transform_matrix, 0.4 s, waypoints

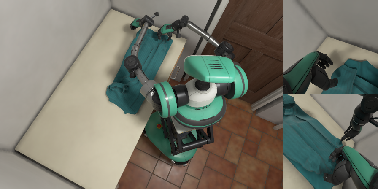R 582 3 905, -1 1 -100, 46 89 0, 46, tips 15 16 124, 21 77 125, 4 77 125, -13 78 121, -28 80 109. L 711 162 907, -1 1 -100, -90 -44 0, 44, tips 15 -17 124, 21 -77 126, 4 -76 125, -12 -77 122, -27 -78 110. Base. Camera -262 439 2187, 34 -11 -93, -27 -96 2
right matrix: -0.889 0.457 -0.008 0.582 0.457 0.889 0.009 0.003 0.012 0.004 -1.000 0.905; gripper: 0.046; thumb: 0.015 0.016 0.124; index: 0.021 0.077 0.125; middle: 0.004 0.077 0.125; ring: -0.013 0.078 0.121; little: -0.028 0.080 0.109
left matrix: 0.440 -0.898 -0.005 0.711 -0.898 -0.440 0.009 0.162 -0.010 0.001 -1.000 0.907; gripper: 0.044; thumb: 0.015 -0.017 0.124; index: 0.021 -0.077 0.126; middle: 0.004 -0.076 0.125; ring: -0.012 -0.077 0.122; little: -0.027 -0.078 0.110
base: 0.000 0.000 0.000

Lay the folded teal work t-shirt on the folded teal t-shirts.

right matrix: -0.679 0.734 -0.015 0.510 0.734 0.679 0.012 0.054 0.019 -0.003 -1.000 0.964; middle: 0.004 0.078 0.125; ring: -0.013 0.078 0.122
left matrix: 0.134 -0.991 -0.005 0.653 -0.991 -0.134 0.012 0.210 -0.013 0.003 -1.000 0.966; ring: -0.013 -0.077 0.121; little: -0.027 -0.079 0.110
